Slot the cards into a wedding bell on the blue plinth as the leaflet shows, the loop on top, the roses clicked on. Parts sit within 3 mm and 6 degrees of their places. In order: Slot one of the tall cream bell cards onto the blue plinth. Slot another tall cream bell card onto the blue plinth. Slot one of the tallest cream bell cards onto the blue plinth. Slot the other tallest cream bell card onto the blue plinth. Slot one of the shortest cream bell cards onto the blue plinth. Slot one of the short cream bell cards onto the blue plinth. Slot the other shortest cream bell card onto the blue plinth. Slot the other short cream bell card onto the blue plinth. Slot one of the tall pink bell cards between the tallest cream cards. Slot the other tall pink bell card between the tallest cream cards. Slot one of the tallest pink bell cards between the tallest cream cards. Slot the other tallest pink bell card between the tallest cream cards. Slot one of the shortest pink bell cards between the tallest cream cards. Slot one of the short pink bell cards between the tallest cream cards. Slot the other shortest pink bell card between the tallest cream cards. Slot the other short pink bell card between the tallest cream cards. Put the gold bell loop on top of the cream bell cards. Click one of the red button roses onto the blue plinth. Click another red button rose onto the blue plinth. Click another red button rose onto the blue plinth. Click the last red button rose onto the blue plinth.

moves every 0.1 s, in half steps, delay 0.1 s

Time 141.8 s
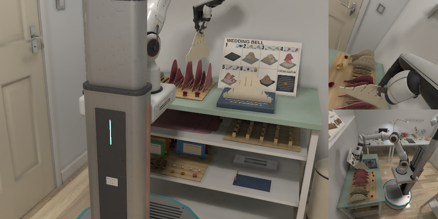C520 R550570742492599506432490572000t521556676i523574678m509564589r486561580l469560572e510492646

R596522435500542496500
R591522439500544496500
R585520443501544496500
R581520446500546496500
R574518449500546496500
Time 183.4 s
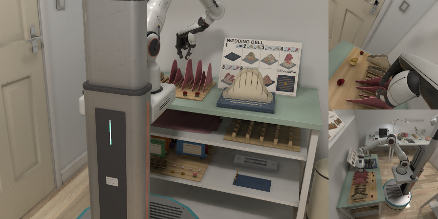C520 R525605747493600502415493552001t522550676i523583678m509562605r486557594l470555584e508497657

R405508572504492501500
R408516569502494501500
R421534559502494501500
R439550547504496501500
R460560530504498501500
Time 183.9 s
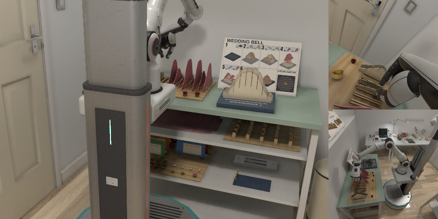C520 R499609766493600501411494545001t522550676i523583678m509562605r486557594l470555584e501503669

R479562515
R493556506
R500544500
R503524497
hold
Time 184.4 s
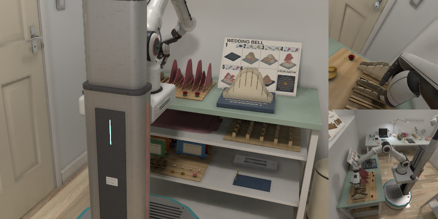C520 R493626771493600501410493543001t522550676i523583678m509562605r486557594l470555584e501511677

hold
R501498498
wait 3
R501498496
hold
hold
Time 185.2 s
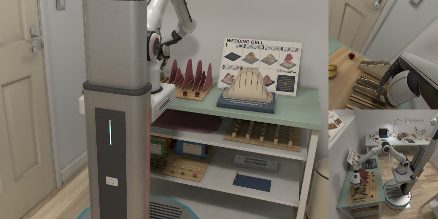C520 R493626771493600502410493544001t522550676i523583678m509562605r486557594l470555584e501510676

hold
R502516501
R503532503499498502500
R504534501
R504524501
R501520498
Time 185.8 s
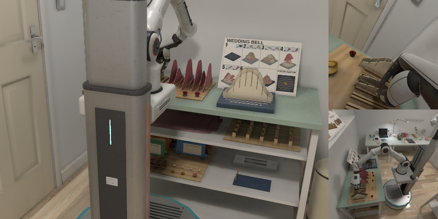C520 R494632771492600501410492543001t522550676i523583678m509562605r486557594l470555584e502515680

R499518497
R501510498
R501502498
Ri499501501
Rt499501501i499500501
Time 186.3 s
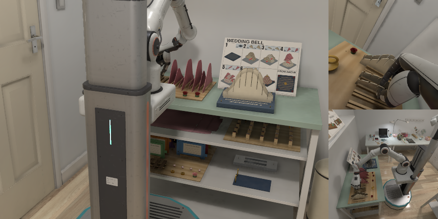C520 R494635771492600502410492543001t522550676i523583678m509562605r486557594l470555584e503516680

Rt500503501i500497501
Rt500504500i501495500
Rt500506500i501493500
Rt500505500i501493500
Rt499505500
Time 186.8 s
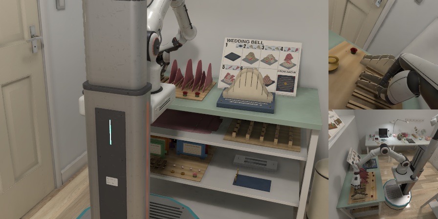C520 R494635771492600502410492543000t522555677i523578679m509562605r486557594l470555584e503516680

R501494498t500502499i500496498r500500499
R501480498t501506497i501492497m500500498r500501497l500501498
R501466498t501511495i502488495m500499495r500500496l501500496
R501460498t501513496i502487496r500500496l501501496
R501466498t501512496m500500495r500500496l501501496
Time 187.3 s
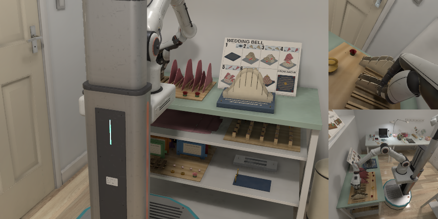C520 R494632772492600502410492543000t522557676i523575678m509562603r486557592l470556582e502514679

R500478500m500500495r500500496l501501496
Rr500501496
Rm500500496r500501496l500501497
Rm500500496r500501496l500501497
R501494498
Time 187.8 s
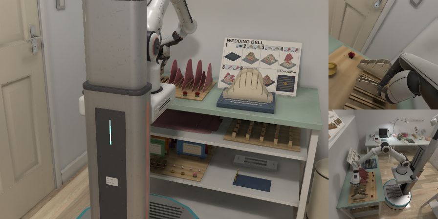C520 R494627772492600502410492543000t521557676i523574679m509562595r486558585l470558576e502512678

R501468498m500501496r500501496l500501497
R501438498
R501410496500502500500
R507396492500504500500m500502498r499502499l500501499
R525396475499510502500
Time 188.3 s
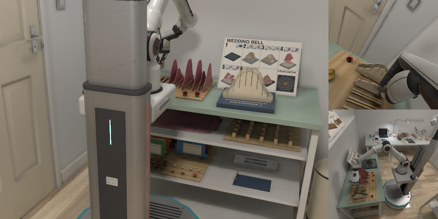C520 R494612771492600502410492544000t521557676i523574679m509563590r486558580l469559573e500505671

R545408455499520502500
R565438438500528500500r500502499
R579466424500534500500
R584486417497536501500
R586492413498538499500
